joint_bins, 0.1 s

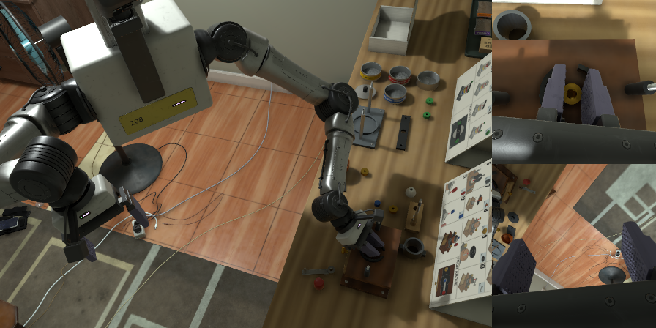R joints 110 40 -78 97 -75 98 60, 522 -168 587, 18 19 -96, 4 -98 -18, 94. L joints 31 46 -54 95 1 -71 -96, 574 370 103, 65 41 -64, 54 -84 0, 21. Torso joints 431. Camera 981 -41 1202, -60 17 -78, 42 90 -14

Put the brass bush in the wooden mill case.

128 128 128 128 128 128 128 255 128 128 128 128 128 128 128 97 128
